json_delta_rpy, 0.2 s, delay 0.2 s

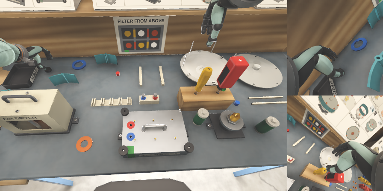R 461 -179 1153, 0 0 -100, 98 -18 0, 41, tips 12 13 104, 20 66 105, 6 66 105. L 655 401 919, 18 -2 -98, -98 9 -19, 42, tips 12 -12 105, 20 -67 105, 5 -67 105. Base. Head -3 46. Camera 144 -3 1347, 59 -3 -81, -5 -100 1

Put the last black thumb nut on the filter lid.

{"right": {"grip": 0.51}, "left": {"position": {"x": 3.9, "y": 8.5, "z": -9.4}, "rotation": {"roll": -0.1, "pitch": 3.7, "yaw": 1.5}}}
